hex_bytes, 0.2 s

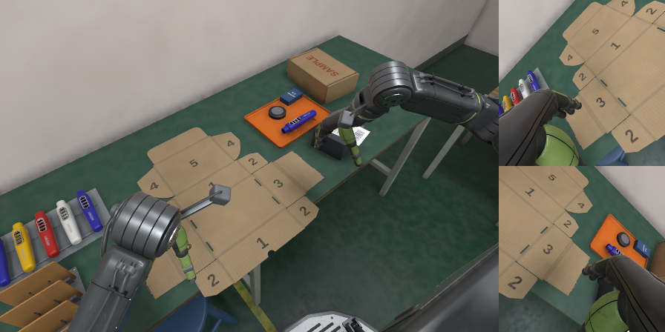R 200 525 473, 17 97 -19, -63 25 74, 96, tips 15 -12 123, 21 106 124, 4 106 125, -13 107 122, -28 104 102. L -147 518 221, 12 97 -20, 50 -23 -84, 96, tips 15 12 123, 21 -106 124, 4 -106 125, -13 -107 122, -28 -104 102. Base. Camera 1445, -2 77 64, 100 3 0

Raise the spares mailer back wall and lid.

80080080080080080000082D8198068008147F9800800800800800800800800800800800800800800800000800800800800800800800800800800800800800800800800800800
